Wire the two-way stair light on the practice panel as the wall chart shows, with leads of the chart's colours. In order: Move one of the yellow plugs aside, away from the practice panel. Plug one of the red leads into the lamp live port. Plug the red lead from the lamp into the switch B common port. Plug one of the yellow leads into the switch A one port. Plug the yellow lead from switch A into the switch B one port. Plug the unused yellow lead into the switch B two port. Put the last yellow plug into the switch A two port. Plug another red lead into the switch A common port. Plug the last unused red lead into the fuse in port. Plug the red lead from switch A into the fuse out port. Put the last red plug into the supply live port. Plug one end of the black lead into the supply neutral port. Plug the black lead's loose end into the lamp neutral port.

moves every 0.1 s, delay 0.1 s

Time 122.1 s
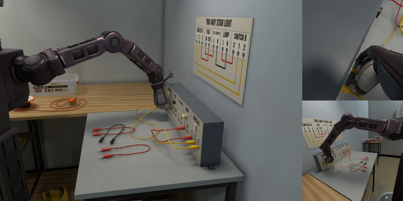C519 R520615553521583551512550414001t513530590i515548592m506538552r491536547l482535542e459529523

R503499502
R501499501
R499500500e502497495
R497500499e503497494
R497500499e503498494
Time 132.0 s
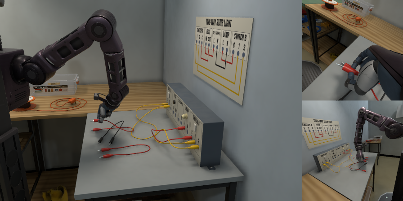C519 R446612503466593485466502594002t515528590i516547591m506537552r492535547l482535543e460511468

R521483515497471498500
R522486516497469497500
R523488516497468496500
R523490516498468496500
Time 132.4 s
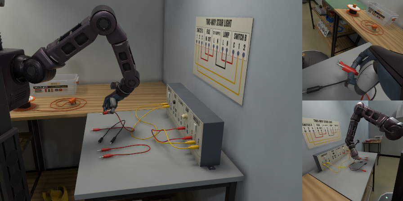C519 R456605509481593468427509567002t515528590i516547591m506537552r492536547l482535542e459506486

R523492516498468496500
R523493516499467496500e500506530
R523494515499467496500
R523495515500468495500
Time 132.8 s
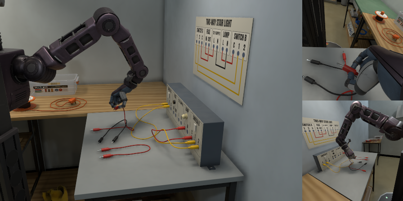C519 R466602515500593462406513532002t515528590i516547591m506537552r492536547l482535542e459508496

R523496515501468495500
R522497514501468495500
R522497514501468496500
R523498515502467496500
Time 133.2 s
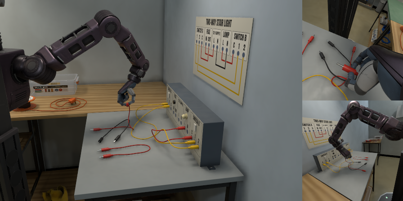C519 R476601521523592469403520487002t515528590i516547591m506537552r492536547l482535542e458510505

R523499514502467496500
R523500513503467496500
R524500513503467496500
R524502513504468496500e498502507
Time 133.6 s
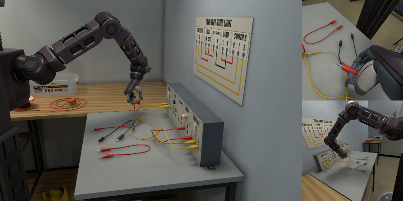C519 R487601528538592487420525445002t515528590i516547591m506537552r492536547l482535542e457512510

R524504514504467497500
R524506514504467498500
R524507513504468498500
R523509512505469498500
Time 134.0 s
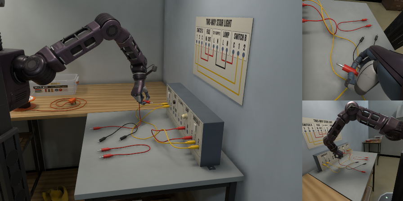C519 R497603535542590511454531417002t515528590i516547591m506537552r492536547l482535542e457513512

R522510511504471499500
R521511509504474500500
R520513506504477500500
R518514504503482500500
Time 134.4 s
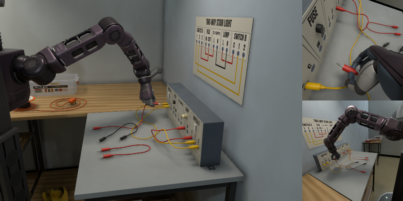C519 R507607540533589531490536407002t515528590i516547591m506537552r492536547l482535542e460517509

R516514503503485500500
R513512502502488500500
R510510501502491500500
R506506501501494499500
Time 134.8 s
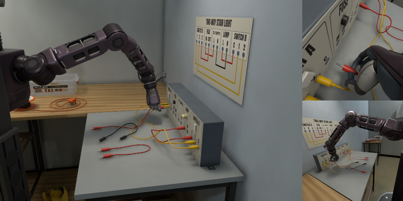C519 R513613542525588540509539408002t515528590i516547591m506537552r492536547l482535542e464523507

R504503501501497499500
hold
hold
R499499499500500500500
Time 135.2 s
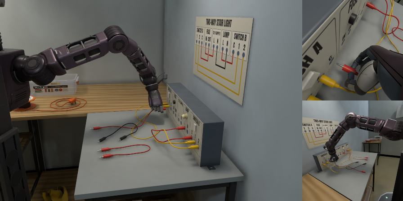C519 R515615542524587542513540409002t515528590i516547591m506537552r492536547l482535542e465525506

hold
hold
R500500500
R501500500
R504499500500500501500
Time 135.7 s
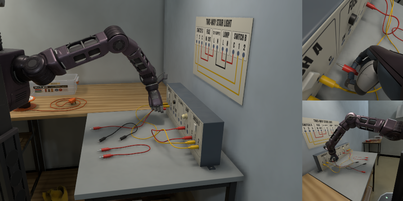C519 R515615542524587542513540409002t515528590i516547591m506537552r492536547l482535542e465525506

R506499501
R506499501
R505499501
R503499501
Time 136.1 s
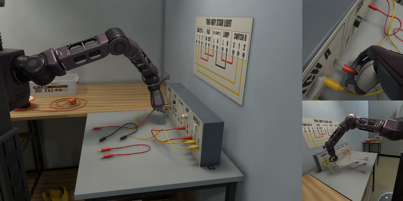C519 R517615542523588542513540409002t515528590i516547591m506537552r492536547l482535542e466527506

R501500500
hold
R500499500
hold
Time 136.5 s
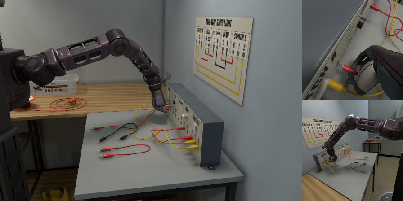C519 R518615543523588542513540409002t515528590i516547591m506537552r492536547l482535542e466528506

hold
hold
hold
R501499500t503522486i505479484
